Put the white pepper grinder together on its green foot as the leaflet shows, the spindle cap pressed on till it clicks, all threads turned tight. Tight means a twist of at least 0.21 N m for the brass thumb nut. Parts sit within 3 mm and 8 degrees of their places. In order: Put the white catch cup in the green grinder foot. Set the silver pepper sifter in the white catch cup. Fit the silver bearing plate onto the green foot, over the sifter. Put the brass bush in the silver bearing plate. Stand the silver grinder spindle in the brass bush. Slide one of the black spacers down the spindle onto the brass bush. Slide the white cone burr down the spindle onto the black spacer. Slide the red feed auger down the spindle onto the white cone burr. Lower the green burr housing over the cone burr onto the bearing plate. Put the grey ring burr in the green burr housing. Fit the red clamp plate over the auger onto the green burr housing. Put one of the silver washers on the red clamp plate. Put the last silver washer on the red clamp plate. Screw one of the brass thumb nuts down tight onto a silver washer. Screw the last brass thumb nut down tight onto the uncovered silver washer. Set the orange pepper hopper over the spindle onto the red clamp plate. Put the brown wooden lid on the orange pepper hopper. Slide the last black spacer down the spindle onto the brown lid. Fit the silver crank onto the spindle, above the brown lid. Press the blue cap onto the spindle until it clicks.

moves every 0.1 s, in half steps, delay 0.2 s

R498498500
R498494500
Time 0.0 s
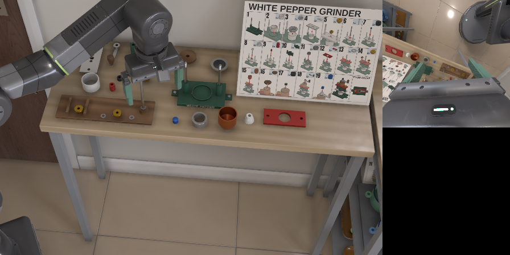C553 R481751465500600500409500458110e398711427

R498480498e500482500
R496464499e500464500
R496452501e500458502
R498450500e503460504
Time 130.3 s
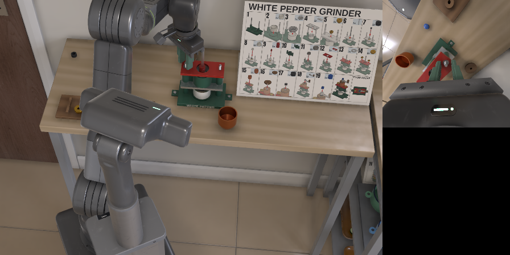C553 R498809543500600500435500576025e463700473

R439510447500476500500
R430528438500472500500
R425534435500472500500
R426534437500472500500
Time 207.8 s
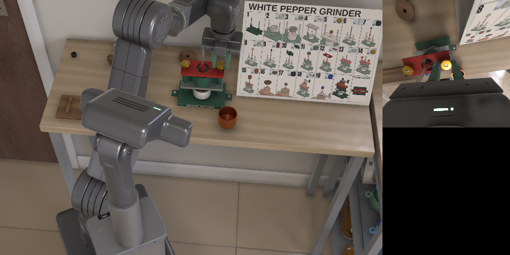C553 R524809542500600500598500482027e475705477

R498496498502500500510
hold
R498496498500500500500
hold
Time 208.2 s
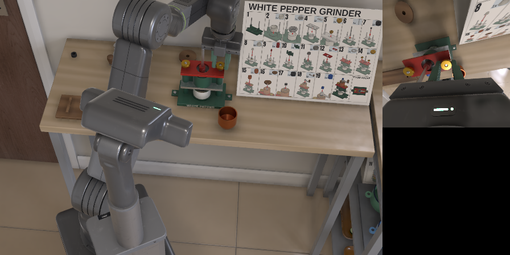C553 R524809542500600500598500478027e475705477

R500500498500492500500
R500500498500454500500
R500498498500412500500
R499498496500396500500
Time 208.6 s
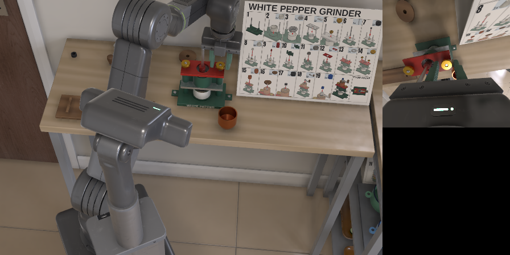C553 R524809542500600500598500481037e475705477

R499498496500392500500
R500498498500392500500
R498498498500392500500
R498500498500392500500
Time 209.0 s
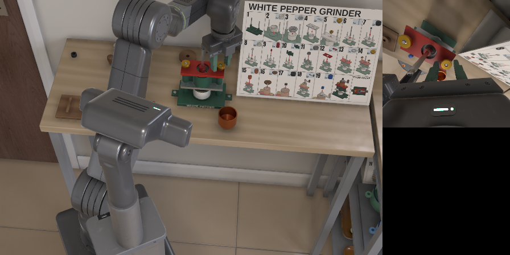C553 R524809541500600500579500561037e475705477

R500500498500392500500
R500498498500392500500
R498498498500392500500
R498498498500392500500
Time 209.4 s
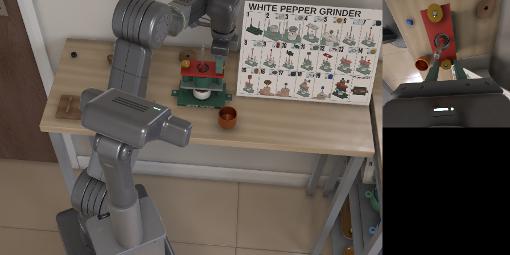C553 R524809542500600500508500600037e475705477

R500498498500392500500
R500498498500392500500
R498498498500392500500
R498498498500392500500
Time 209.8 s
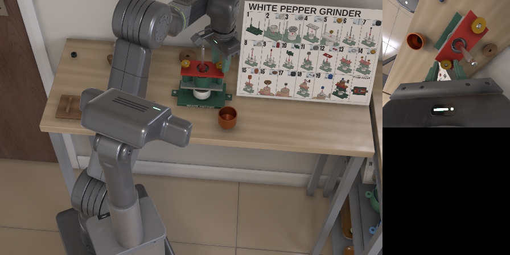C553 R524809542500600500432500573037e475705477

R499498496500392500500
R499500496500392500500
R500498498500394500500
R498498498500394500500
